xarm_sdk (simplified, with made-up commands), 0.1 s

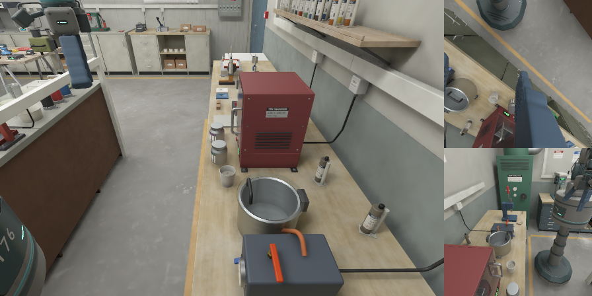R 329 285 1223, 0 0 -100, 0 100 0, 90. Camera 387 -354 1397, 36 74 -57, 90 -44 0
arm.set_servo_cartesian([328.5, 285.2, 1223.2, -179.9, -0.1, -180.0])
arm.set_gripper_position(850)

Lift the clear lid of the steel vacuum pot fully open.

arm.set_servo_cartesian([328.9, 285.3, 1222.9, -179.9, -0.1, -180.0])
